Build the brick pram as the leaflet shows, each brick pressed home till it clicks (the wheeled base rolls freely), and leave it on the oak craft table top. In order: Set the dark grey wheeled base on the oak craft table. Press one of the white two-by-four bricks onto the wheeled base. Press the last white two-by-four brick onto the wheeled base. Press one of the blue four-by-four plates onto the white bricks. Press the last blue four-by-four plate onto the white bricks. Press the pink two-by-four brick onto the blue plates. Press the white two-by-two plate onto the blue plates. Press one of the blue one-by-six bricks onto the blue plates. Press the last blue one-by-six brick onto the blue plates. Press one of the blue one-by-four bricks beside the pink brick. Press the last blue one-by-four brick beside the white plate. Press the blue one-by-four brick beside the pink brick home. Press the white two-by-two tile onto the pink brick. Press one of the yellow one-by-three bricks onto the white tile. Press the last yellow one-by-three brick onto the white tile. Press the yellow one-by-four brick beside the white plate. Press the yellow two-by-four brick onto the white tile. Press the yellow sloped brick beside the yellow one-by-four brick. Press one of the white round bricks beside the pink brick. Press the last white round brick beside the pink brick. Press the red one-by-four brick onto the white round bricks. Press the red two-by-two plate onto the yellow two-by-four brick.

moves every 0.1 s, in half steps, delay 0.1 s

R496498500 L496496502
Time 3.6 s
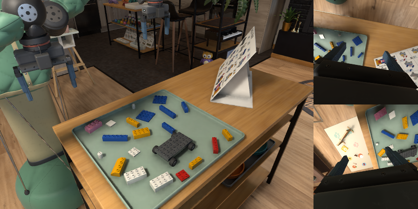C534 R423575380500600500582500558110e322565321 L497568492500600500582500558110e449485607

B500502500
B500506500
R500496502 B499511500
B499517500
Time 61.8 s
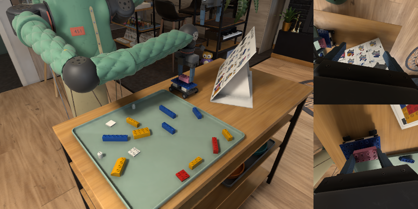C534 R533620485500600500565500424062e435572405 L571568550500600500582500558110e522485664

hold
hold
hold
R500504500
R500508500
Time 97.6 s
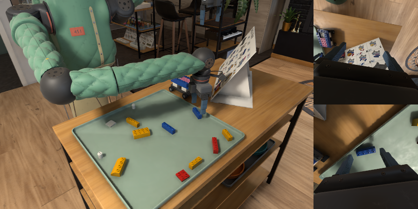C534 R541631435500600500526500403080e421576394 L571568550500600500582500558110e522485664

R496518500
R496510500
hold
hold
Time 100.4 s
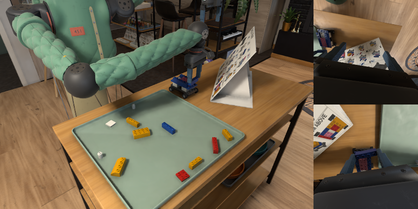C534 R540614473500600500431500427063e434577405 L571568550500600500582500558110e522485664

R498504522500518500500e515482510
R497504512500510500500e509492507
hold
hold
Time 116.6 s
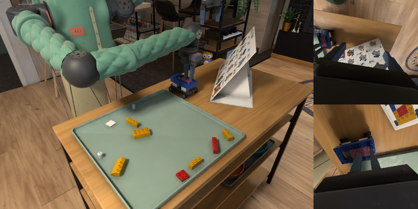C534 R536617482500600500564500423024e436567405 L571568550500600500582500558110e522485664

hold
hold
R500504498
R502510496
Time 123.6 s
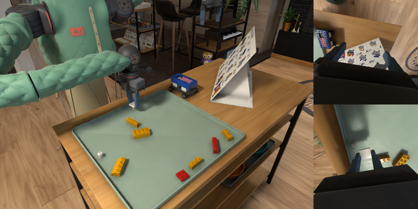C534 R474626443500600500575500433031e366572372 L571568550500600500582500558110e522486664

R576482564500506500500
R578480565500506500500
R578480563500506498500
R578480565500506498500
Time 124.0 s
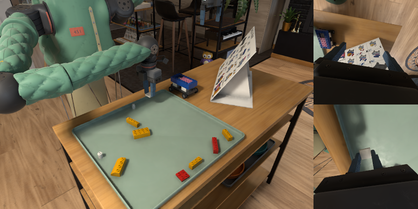C534 R491622456499600500571500430031e389571378 L571568550500600500582500558110e522486664

R576480564
R578480565500506498500
R580480565500506498500
R578480565500506498500
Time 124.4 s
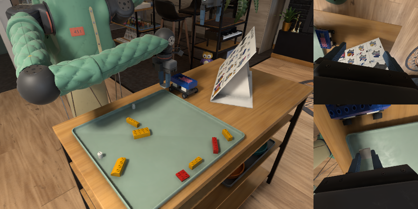C534 R508619470500600500568500427031e410570387 L571568550500600500582500558110e522485664

R576480562500506500500
R570484558500506500500
R559488551500504498500
R548492541500504498500
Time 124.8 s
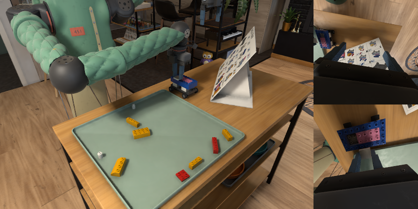C534 R524616483499600500565501424031e428568398 L571568550500600500582500558110e522485664

R531500527
R516508516
R505506507
hold
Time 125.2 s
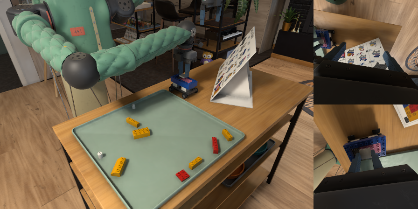C534 R531617488500600500564501423031e436568405 L571568550500600500582500558110e522485664

hold
R496504500
R496508502
R496508502
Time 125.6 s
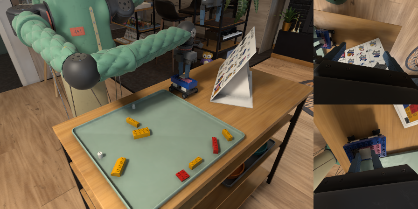C534 R531618488500600500564501423031e436569405 L571568550500600500582500558110e522485664

R498504500
R498502500
R496500500
R496500500
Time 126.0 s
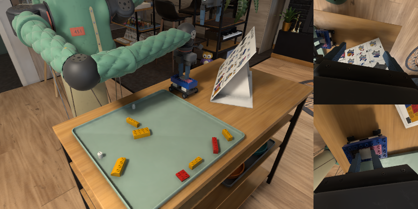C534 R531619488500600500564500423031e436570405 L571568550500600500582500558110e522485664

R496500500
R496502500
R498504500
R498506500
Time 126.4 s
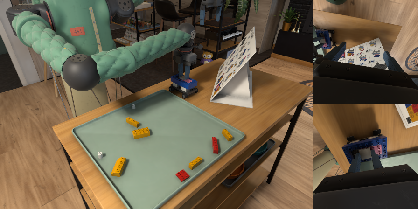C534 R531619488500600501564500423031e436570405 L571568550500600500582500558110e522485664

R496510500
R496514500
R496514500
hold
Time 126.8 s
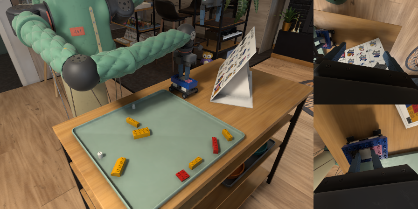C534 R531620488500600500564500423031e436570405 L571568550500600500582500558110e522485664

hold
R496504500
R496498500500500502515
R496496502500500500510
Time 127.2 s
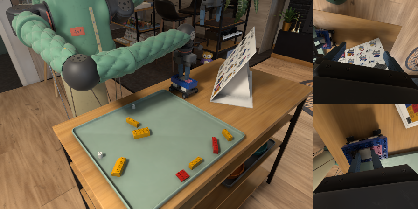C534 R531620488500600500564500423031e436570405 L571568550500600500582500558110e523486664

hold
hold
hold
hold
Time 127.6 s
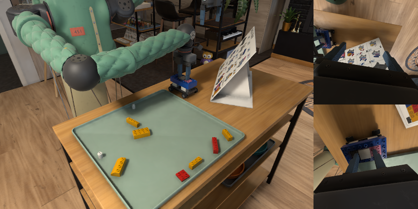C534 R530620488500600500564500423041e436570405 L571568550500600500582500558110e522485664

R498496500
R498490500
R498486500500500500471
hold
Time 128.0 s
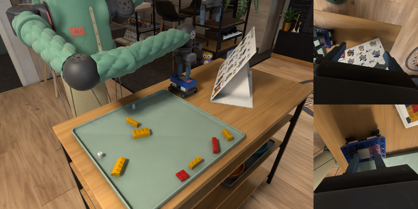C534 R531619488500600500564500423041e436570405 L571568550500600500582500558110e522485664

R496494502
hold
R498496500
R498502500
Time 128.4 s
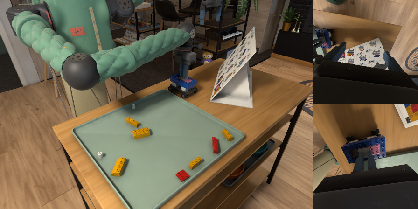C534 R530618488500600500564500423012e436569405 L571568550500600500582500558110e522485664

R498508500
R498512500
R498512500
hold
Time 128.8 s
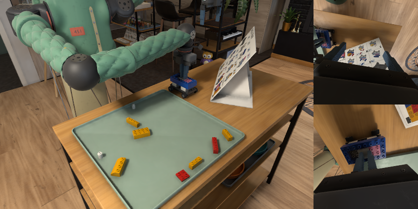C534 R531620488500600500564500423012e436570405 L571568550500600500582500558110e522485664

hold
hold
R498492498
R501472488500504500500
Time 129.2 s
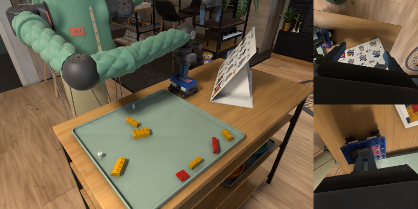C534 R531620488500600500564500423012e436570405 L571568550500600500582500558110e523486664

R513464457500508500500
R522472424500512500512
R528486404500514500500
R532496403500512500523
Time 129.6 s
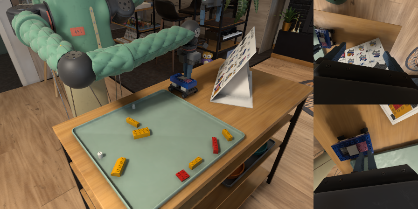C534 R535614477500600500559500419013e434566402 L571568550500600500582500558110e522485664

R534500405500512500500
R534500403500514500511
R532502403498514498500
R533504401498514498510
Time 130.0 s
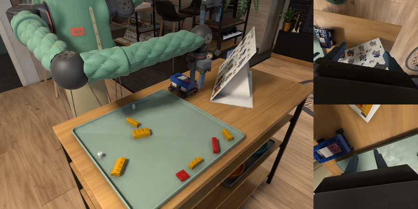C534 R542615456499600501551501414046e430565399 L571568550500600500582500558110e522485664

R533508401500514500500
R532512405500514500500
R532516405498514498500e511516511
R532518407498514498500e513514513
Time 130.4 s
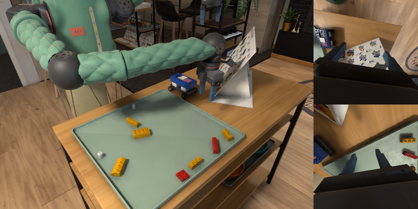C534 R550618435499600501542501409056e429565398 L571568550500600500582500558110e522485664

R530520405498512498500e518510516
R532520405498512500500
R530520411500514500500
R529518417500512498500
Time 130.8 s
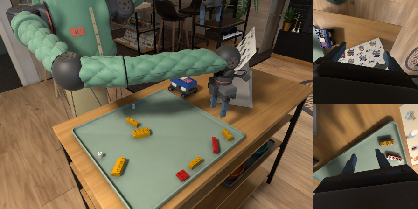C534 R557623415499600500533501406056e431566400 L571568550500600500582500558110e522486665

R524518430498510498500
R518516448498508498500
R512514467498506500500
R504512480498504500500
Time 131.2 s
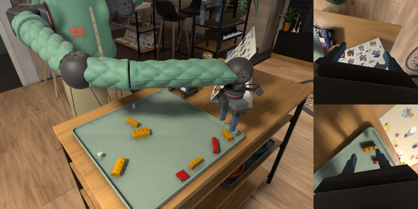C534 R562627401500600501526501403056e435567403 L571568550500600500582500558110e522485665

R501506492
hold
hold
hold
R496516500
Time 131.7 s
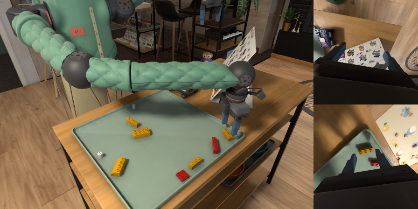C534 R563629399500600500525500403056e436568405 L571568550500600500582500558110e522485665

R494534499
R494538499500498500500
R496526500
R496512502
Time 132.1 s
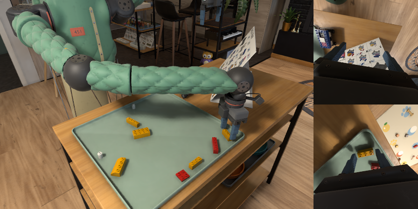C534 R563635399500600500525500403056e436570405 L571568550500600500582500558110e522486665

hold
R498496502
R498496502500500498460
R498496502500500498460
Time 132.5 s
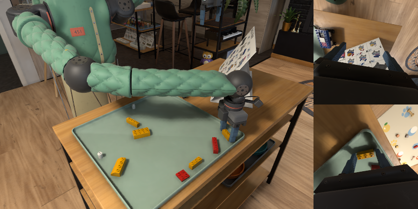C534 R563637399500600500526500403056e436571405 L571568550500600500582500558110e522485665

R496496500500500500460
R496496500500500500490
R496492502500500500490
R495476506500500500490
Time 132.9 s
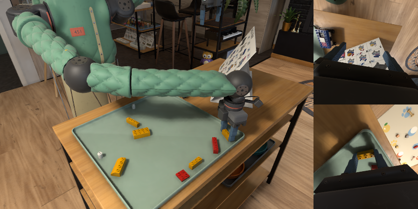C534 R563637399500600500526500403047e436572405 L571568550500600500582500558110e522485665

R490456517500498500500
R477450546500492500500
R462458574500488500500
R454466594500488500500
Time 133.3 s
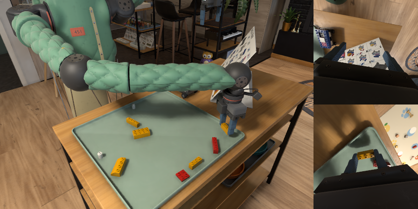C534 R561630403500600500528500404046e433568402 L571568550500600500582500558110e522485665

R454474596502488500500
R455476602502486500500
R453476600502486502500e492510497
R453476600502486502500
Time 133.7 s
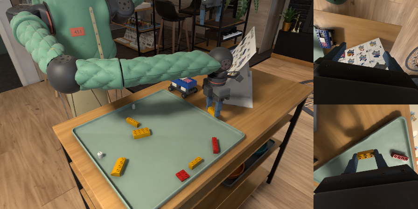C534 R552624423501600500537499407046e427567397 L571568550500600500582500558110e522486665

R453476602502486500500
R453476598500486500500
R453476598500488502500
R453476600502488502500
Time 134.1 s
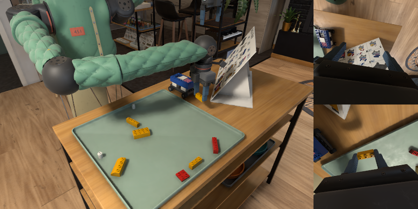C534 R542620444501600500546499411046e424567395 L571568550500600500582500558110e522485664

R455478598502486500500
R453478600500486500500
R453480600500486500500
R453484598500488502500
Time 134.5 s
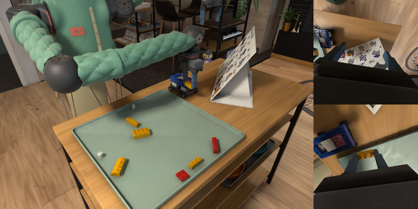C534 R533616465501600500555499416046e426566396 L571568550500600500582500558110e522485664

R456488592502488502500
R461492580502490500500
R469498563502492500500
R479504542500494500500
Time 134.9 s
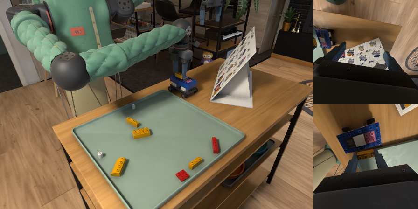C534 R524613484500600500561500421046e430566399 L571568550500600500582500558110e522485664

R488510523500496500500
R493506509
hold
hold
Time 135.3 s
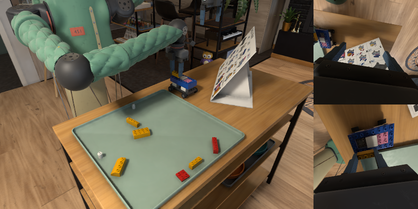C534 R521615490500600500564500423046e432568401 L571568550500600500582500558110e522485664

hold
R498504500e503518506
R498512500e505520509
R500512502
